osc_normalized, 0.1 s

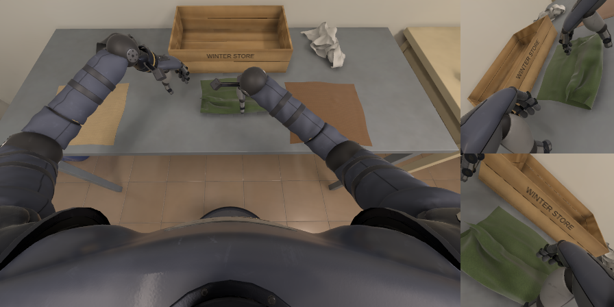R 586 -43 48, 3 0 -100, 100 3 3, 90, tips 15 -6 124, 21 99 126, 4 100 126, -13 99 121, -28 98 106. L 610 192 94, 4 0 -100, -76 65 -3, 54, tips 14 -12 124, 21 -81 126, 4 -81 125, -13 -82 122, -28 -84 109. Base. Head 0 66. Camera 110 0 597, 41 0 -91, 0 -100 0

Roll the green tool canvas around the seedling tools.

[-0.003, 0.000, -0.051, 0.000, 0.000, 0.000, -0.87, 0.000, 0.000, 0.000, 0.000, 0.000, 0.000, 0.000, 0.000, 0.000, 0.000, 0.000, 0.000, 0.000, 0.000, 0.000, 0.000, 0.000, 0.000, 0.000, 0.000, 0.000, -0.13, 0.000, 0.000, 0.000, 0.000, 0.000, 0.000, 0.000, 0.000, 0.000, 0.000, 0.000, 0.000, 0.000, 0.000, 0.000, 0.000, 0.000, 0.000, 0.000, 0.000]
